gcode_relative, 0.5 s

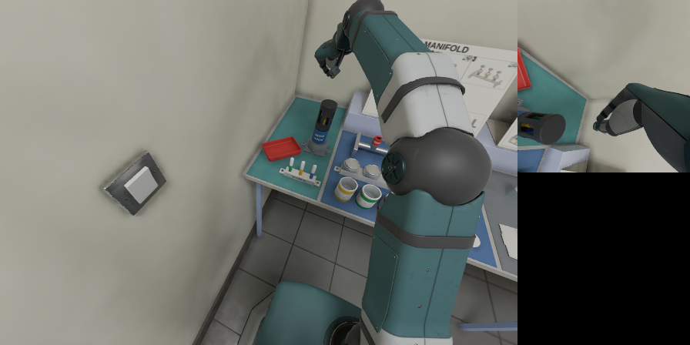R 707 274 316, 49 -27 -83, 49 87 1, 0, tips 15 40 125, 16 55 126, 6 44 74. Base. Camera 9 206 616, 57 27 -78, 43 -90 0

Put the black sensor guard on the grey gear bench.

G91 G1 X-8.9 Y-18.9 Z-44.9 A15.2 B21.8 C-26.6 S45.5
M100 (thumb) 0.0 -21.3 1.0
M100 (index) 0.2 21.7 0.2
